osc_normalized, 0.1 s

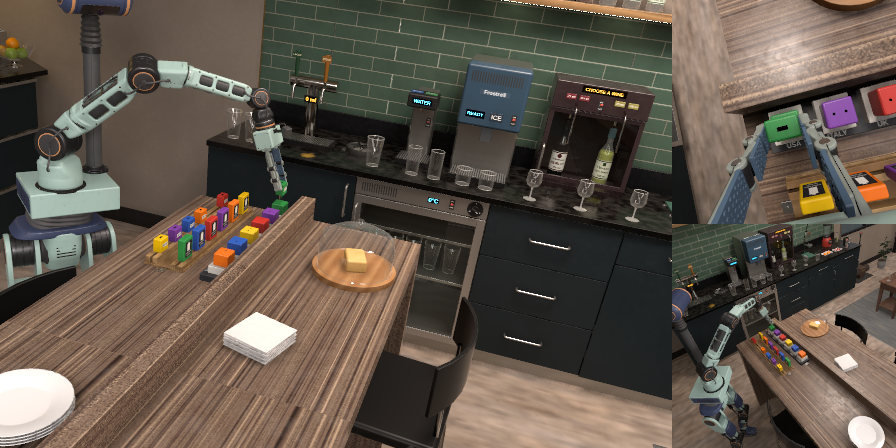R 370 602 148, 27 22 -94, 63 -78 0, 39. Base. Camera 2030 -442 842, -73 57 -39, 57 81 12

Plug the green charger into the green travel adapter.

[0.001, 0.000, -0.012, 0.000, 0.000, 0.000, 0.57, 0.000, 0.000, 0.000]
